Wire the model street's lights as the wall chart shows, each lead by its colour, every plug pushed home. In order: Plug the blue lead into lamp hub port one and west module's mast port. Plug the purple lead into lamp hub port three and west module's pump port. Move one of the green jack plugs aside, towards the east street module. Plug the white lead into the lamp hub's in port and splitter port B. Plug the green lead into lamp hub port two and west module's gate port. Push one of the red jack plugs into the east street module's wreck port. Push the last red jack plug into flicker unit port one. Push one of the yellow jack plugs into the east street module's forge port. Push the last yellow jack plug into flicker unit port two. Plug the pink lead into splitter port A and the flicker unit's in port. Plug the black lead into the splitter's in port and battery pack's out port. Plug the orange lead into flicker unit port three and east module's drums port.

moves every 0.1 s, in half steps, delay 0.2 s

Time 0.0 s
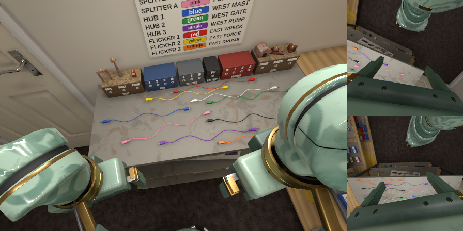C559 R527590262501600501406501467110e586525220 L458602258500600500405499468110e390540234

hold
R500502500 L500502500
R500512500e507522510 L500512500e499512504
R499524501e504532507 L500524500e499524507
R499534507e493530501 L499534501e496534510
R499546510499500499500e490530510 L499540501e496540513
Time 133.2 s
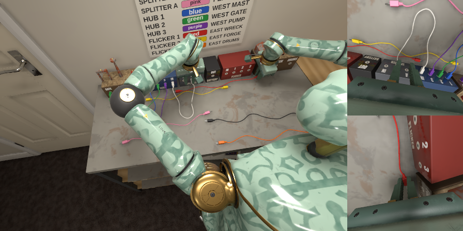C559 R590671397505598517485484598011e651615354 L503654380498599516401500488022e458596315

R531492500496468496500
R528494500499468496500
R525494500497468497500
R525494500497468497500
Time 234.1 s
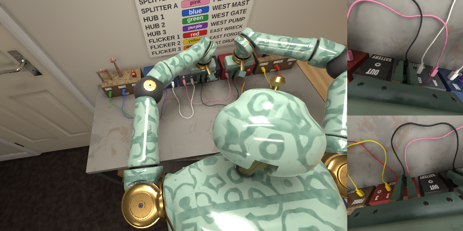C559 R553660390499598517401501488011e615601341 L516667394497599516401499488011e468607332

L501496496
hold
L500498497
hold
L501496499
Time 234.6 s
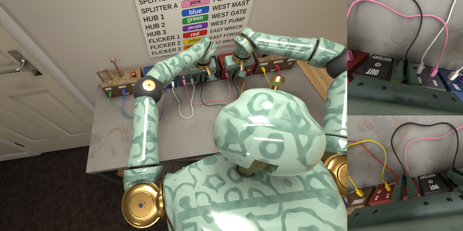C559 R553660390499598517401501488011e615601341 L516667394497599517401499488011e468607332

hold
hold
hold
L500496497500500500514
L500496497500500500513
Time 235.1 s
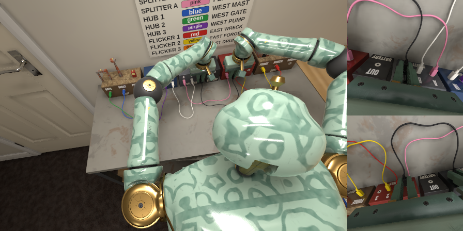C559 R553660390499598517401501488011e615601341 L516667394497599516401499488011e468607332

hold
hold
L500496500
L501486496
L500472492
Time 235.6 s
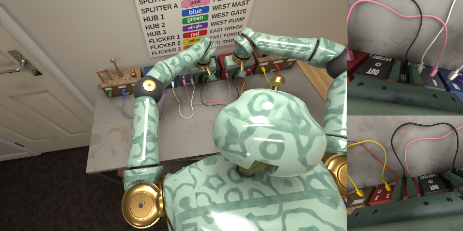C559 R553660390499598517401501488011e615601341 L516667393497599516401499488024e468607332

L497460483
L493454473
L481460463
L468468459
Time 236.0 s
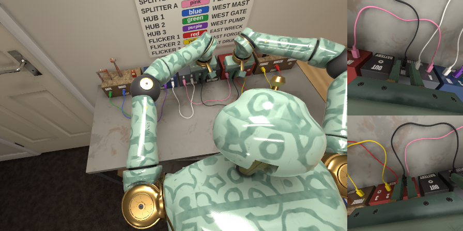C559 R553660390499598517401501488011e615601341 L516660391497599517401499488024e467604331

L452480460
L445488464500500500500
L448494473
L458498480
